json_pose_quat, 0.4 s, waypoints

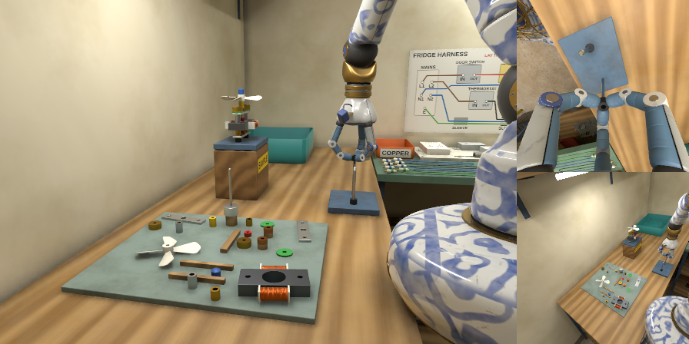R 335 -340 101, 0 -1 -100, 76 -65 1, 10, tips 0 -13 132, 12 7 132, -11 6 132. Base. Camera 211 558 290, 37 -90 -24, -92 -38 -1
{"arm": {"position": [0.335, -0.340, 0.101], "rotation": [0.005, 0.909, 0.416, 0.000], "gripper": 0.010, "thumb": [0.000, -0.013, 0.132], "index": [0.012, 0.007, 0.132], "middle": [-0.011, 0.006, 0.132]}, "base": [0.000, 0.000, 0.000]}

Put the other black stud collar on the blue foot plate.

{"arm": {"position": [0.336, -0.339, 0.095], "gripper": 0.000, "thumb": [0.000, -0.008, 0.128], "index": [0.004, 0.002, 0.126], "middle": [-0.002, 0.003, 0.126]}}
